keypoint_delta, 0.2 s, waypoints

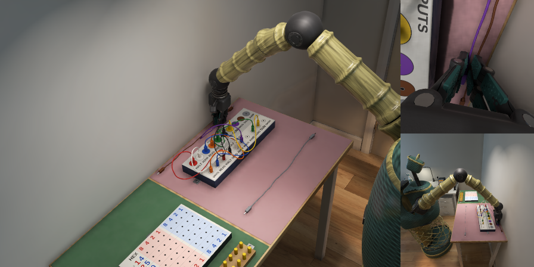R -24 1249 1546, -5 99 11, -76 -11 64, 11. Base. Camera 1270, -6 65 76, 100 9 0

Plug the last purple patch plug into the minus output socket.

R499502500493499507509501493 B500500500
